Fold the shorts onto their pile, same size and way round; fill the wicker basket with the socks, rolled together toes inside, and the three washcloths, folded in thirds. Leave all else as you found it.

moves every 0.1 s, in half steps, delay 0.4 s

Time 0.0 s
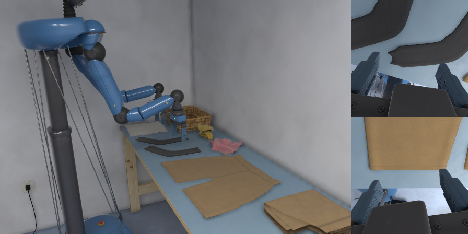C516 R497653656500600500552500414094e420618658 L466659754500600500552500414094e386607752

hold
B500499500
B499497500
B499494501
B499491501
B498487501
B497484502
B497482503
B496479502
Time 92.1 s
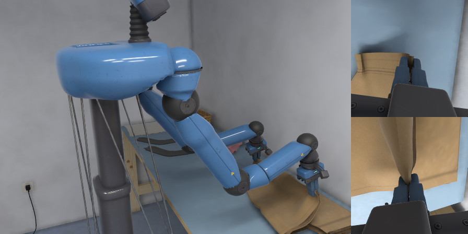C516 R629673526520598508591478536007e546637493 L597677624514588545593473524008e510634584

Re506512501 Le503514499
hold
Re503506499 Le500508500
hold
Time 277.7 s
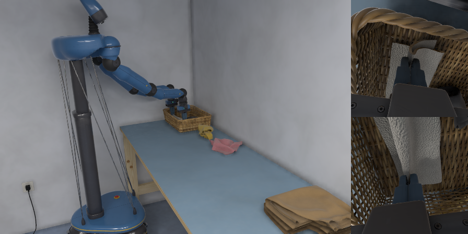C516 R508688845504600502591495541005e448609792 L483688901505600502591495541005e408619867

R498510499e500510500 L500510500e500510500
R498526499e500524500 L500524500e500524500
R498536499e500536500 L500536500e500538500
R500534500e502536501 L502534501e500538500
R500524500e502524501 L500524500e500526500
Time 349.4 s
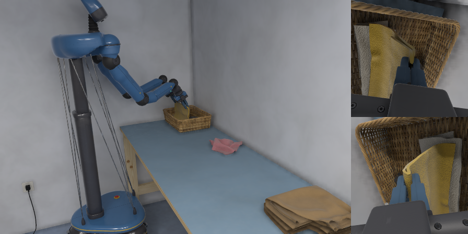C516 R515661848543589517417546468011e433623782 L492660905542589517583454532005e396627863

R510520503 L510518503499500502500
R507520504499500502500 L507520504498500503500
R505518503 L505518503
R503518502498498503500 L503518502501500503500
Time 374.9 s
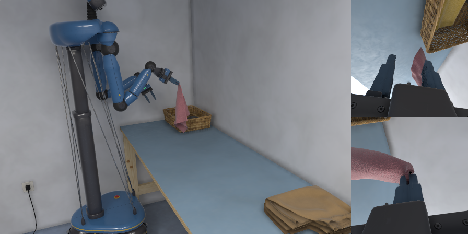C516 R499600787576557530553418521003e402622747 L446644855548581466588456519045e350623842

hold
hold
hold
hold
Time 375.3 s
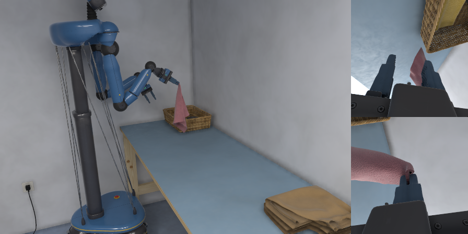C516 R499600787576557530553418521003e402622747 L446644855548581466588456519045e350623842

hold
hold
hold
hold
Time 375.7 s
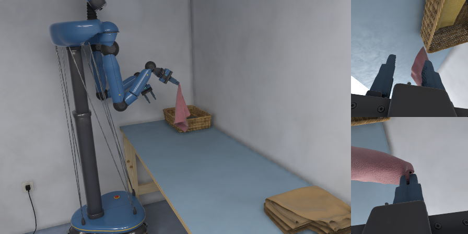C516 R499600787576557530553418521003e402622747 L446644855548581466588456519045e350623842

hold
hold
hold
hold
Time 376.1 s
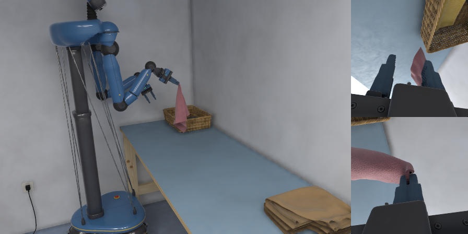C516 R499600787576557530553418521003e402622747 L446644855548581466588456519045e350623842

hold
hold
hold
hold
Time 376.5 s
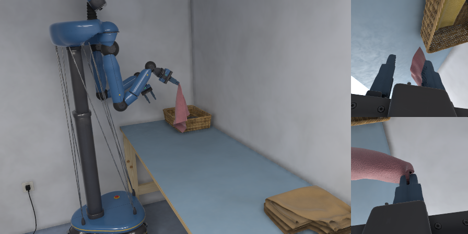C516 R499600787576557530553418521003e402622747 L446644855548581466588456519045e350623842

hold
hold
hold
hold
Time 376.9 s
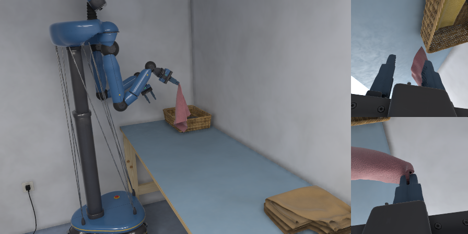C516 R499600787576557530553418521003e402622747 L446644855548581466588456519045e350623842

hold
hold
hold
hold
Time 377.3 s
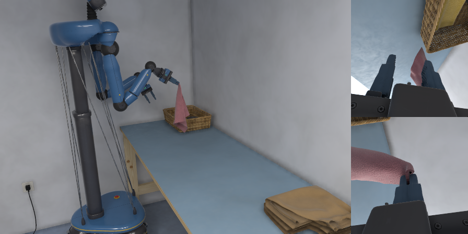C516 R499600787576557530553418521003e402622747 L446644855548581466588456519045e350623842

hold
hold
hold
hold
hold
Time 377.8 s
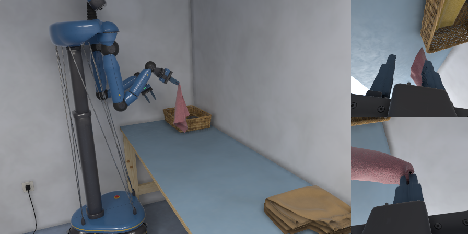C516 R499600787576557530553418521003e402622747 L446644855548581466588456519045e350623842

hold
hold
hold
hold
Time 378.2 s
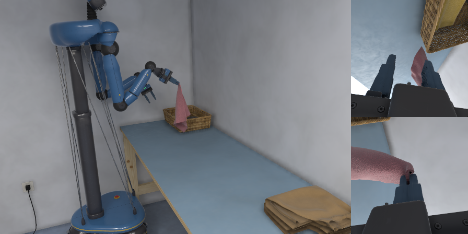C516 R499600787576557530553418521003e402622747 L446644855548581466588456519045e350623842

hold
hold
hold
hold
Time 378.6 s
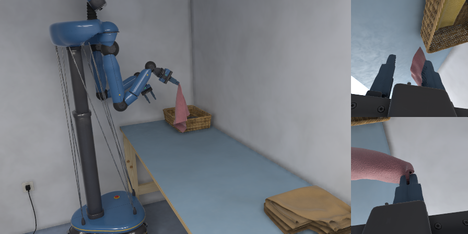C516 R499600787576557530553418521003e402622747 L446644855548581466588456519045e350623842

hold
hold
hold
hold
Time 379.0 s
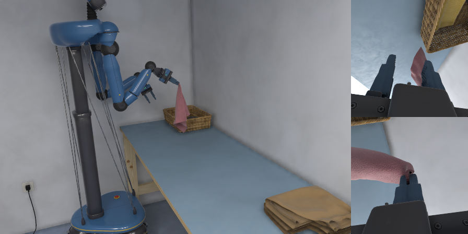C516 R499600787576557530553418521003e402622747 L446644855548581466588456519045e350623842

hold
hold
hold
hold
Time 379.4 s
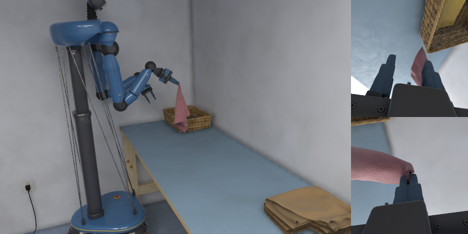C516 R499600787576557530553418521003e402622747 L446644855548581466588456519045e350623842

hold
hold
hold
hold
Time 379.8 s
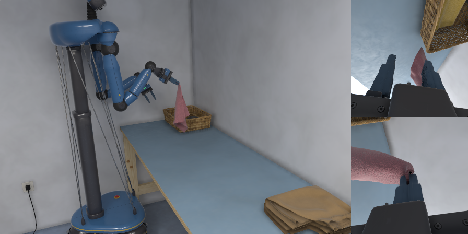C516 R499600787576557530553418521003e402622747 L446644855548581466588456519045e350623842

hold
hold
hold
hold
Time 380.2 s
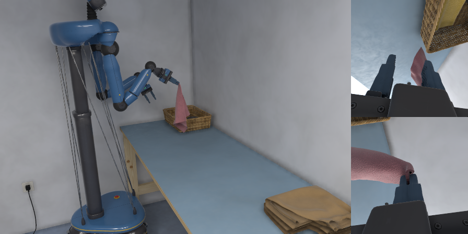C516 R499600787576557530553418521003e402622747 L446644855548581466588456519045e350623842

hold
hold
hold
hold
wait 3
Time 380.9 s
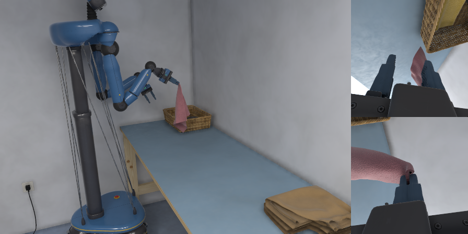C516 R499600787576557530553418521003e402622747 L446644855548581466588456519045e350623842

hold
hold
hold
hold
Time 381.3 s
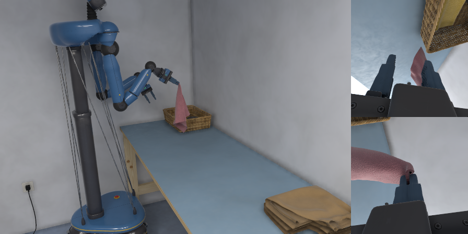C516 R499600787576557530553418521003e402622747 L446644855548581466588456519045e350623842

hold
R497498501498492499500 L507502492494502499500
R495498501497484498500 L515504483488502497500
R495500501497480498500 L518506481484502495500
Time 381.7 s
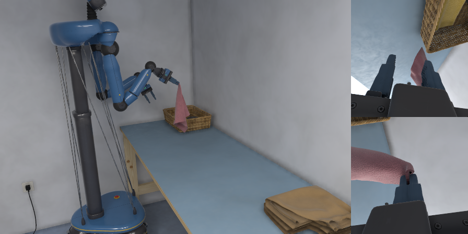C516 R499600787576557530553418521003e402622747 L446644855548581466588456519045e350623842

R494500503497480498500 L517506480484502495500
R492498502497480498500 L517504480484502495500
R493498500498480496500 L517504480483502497500
R493500500498480496500 L516506481483500497500
